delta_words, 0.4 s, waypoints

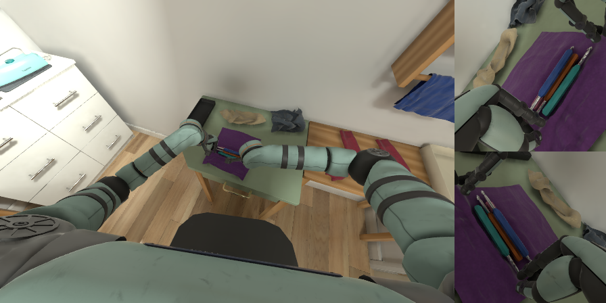R 70 591 307, -6 99 -14, 16 15 98, 1, tips 12 33 104, 18 46 107, 3 47 105. L -75 591 366, -6 99 -15, -57 -16 -81, 0, tips 10 -33 101, 21 -46 107, 2 -46 106. Base. Camera 1401, -1 85 52, 100 1 0

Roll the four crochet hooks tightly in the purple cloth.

R left 9 down 12 near 20 tipaway 5 tipright 2 open 33t501483501i499517499m500516500 L left 5 down 12 near 14 tipaway 5 tipright 2 open 36t500519502i498479501m501482500
